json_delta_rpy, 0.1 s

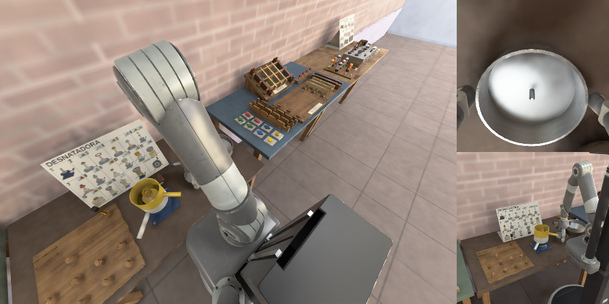R 427 -21 31, 1 -1 -100, 88 -47 2, 131, tips 0 -78 176, 30 124 157, 0 76 178, -30 124 157. Base. Camera -4 108 792, 45 -39 -80, -65 -76 0

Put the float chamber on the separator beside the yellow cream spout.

{"arm": {"grip": 0.79, "middle": {"middle_x": 0.0, "middle_y": -1.1, "middle_z": 0.0}}}
